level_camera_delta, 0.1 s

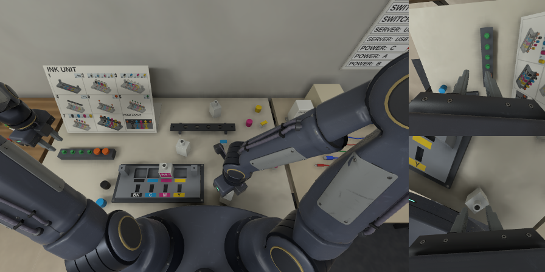R 84 628 192, 0 100 0, 83 0 56, 36. L -526 571 335, 0 100 0, 17 0 99, 32. Base. Head 0 57. Camera 1544, 0 84 54, 100 0 0

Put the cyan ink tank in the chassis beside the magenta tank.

R501508500 L500500500 B500500500
